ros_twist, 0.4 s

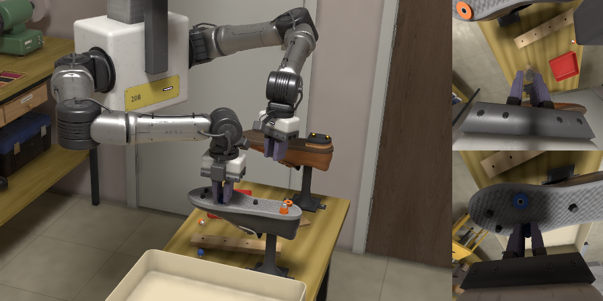R 575 -197 221, 0 0 -100, 90 43 0, 15. L 574 -10 270, 0 -9 -100, -100 0 0, 18. Base. Camera 1585 -1257 1004, -63 66 -42, 72 70 3

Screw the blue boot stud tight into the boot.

right_twist: {linear: {x: 0.000, y: 0.000, z: 0.000}, angular: {x: 0.00, y: 0.00, z: -1.97}}
right_gripper: {position: 0.000}
left_twist: {linear: {x: 0.000, y: 0.000, z: 0.000}, angular: {x: 0.00, y: 0.00, z: 0.00}}
left_gripper: {position: 0.018}
cmd_vel: {linear: {x: 0.000, y: 0.000}, angular: {z: 0.000}}
